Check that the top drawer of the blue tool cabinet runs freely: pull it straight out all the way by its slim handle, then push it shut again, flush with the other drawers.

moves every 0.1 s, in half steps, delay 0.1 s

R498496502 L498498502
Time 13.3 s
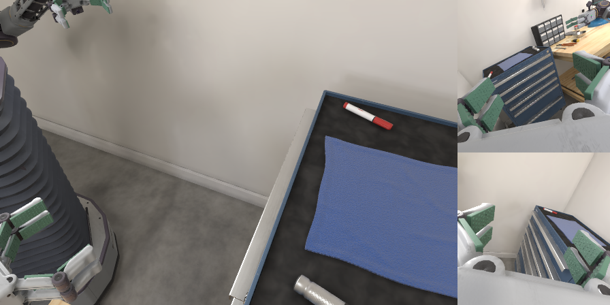C547 R444606309563507577578495437112e329654299 L408598467561509422421505439112e292647537

R503500508496502500500
R515508517490506497495
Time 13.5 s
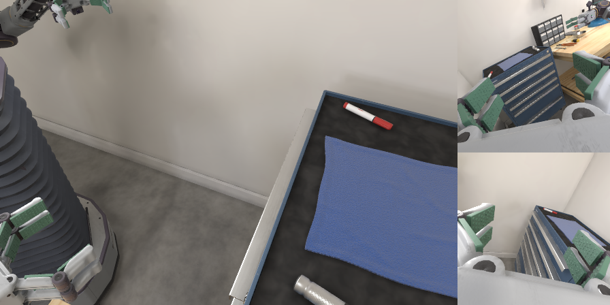C547 R444606309563508577577495437112e329654299 L408598467561509422421505439112e292647537

R530518530482510495500
R541528541476512494495
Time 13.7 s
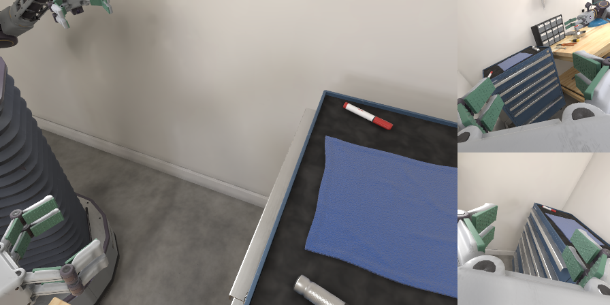C547 R448609312566511574575489435107e329654299 L408598467561509422421505439112e292647537

R550536552472516494500
R554540558469518492496
